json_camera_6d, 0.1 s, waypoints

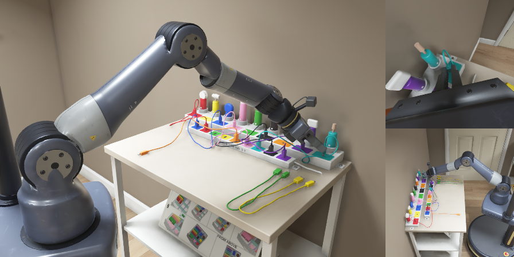R 386 55 990, 76 62 19, -7 37 -93, 11. Base. Camera 481, 0 -93 -37
{"arm": {"position": [0.386, 0.055, 0.990], "rotation": [0.643, -0.692, -0.326, -0.074, 0.368, -0.927], "gripper": 0.011}, "base": [0.000, 0.000, 0.000]}

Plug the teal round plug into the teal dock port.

{"arm": {"position": [0.386, 0.074, 0.998], "rotation": [0.635, -0.699, -0.328, -0.077, 0.365, -0.928], "gripper": 0.000}, "base": [0.000, -0.001, 0.000]}
